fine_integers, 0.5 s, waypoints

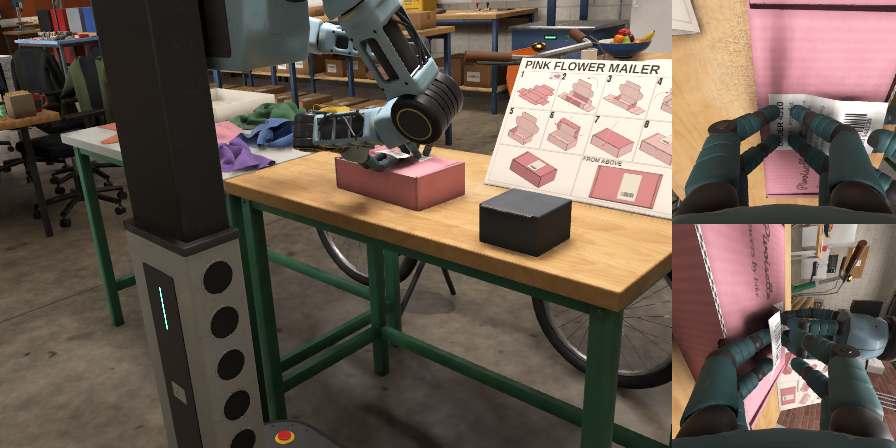R 402 -22 932, 94 -7 -34, 34 -2 94, 15, tips 18 -18 131, 19 14 130, -19 15 131, -19 -19 130. L 483 -30 909, 0 0 -100, -100 7 0, 9, tips 19 14 130, 19 -12 129, -19 -11 129, -19 12 130. Base. Camera -613 -980 1282, 62 70 -35, 73 -68 -7
40191,-2215,93244,14962,13999,9819,1524,1828,-1787,13078,1857,1358,13042,-1857,1526,13111,-1857,-1924,13047,48268,-3018,90890,21363,-22980,26,898,1852,1356,13018,1857,-1162,12925,-1857,-1129,12907,-1857,1200,12991,0,0,0

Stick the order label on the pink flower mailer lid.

40308,-2239,93208,14976,14007,9802,1587,1828,-1882,13078,1857,1370,13038,-1857,1538,13106,-1857,-1968,13052,48273,-2998,89957,21357,-22972,-45,2454,1852,1655,13217,1857,-2390,13370,-1857,-2398,13347,-1857,2003,13218,-6,-4,-1
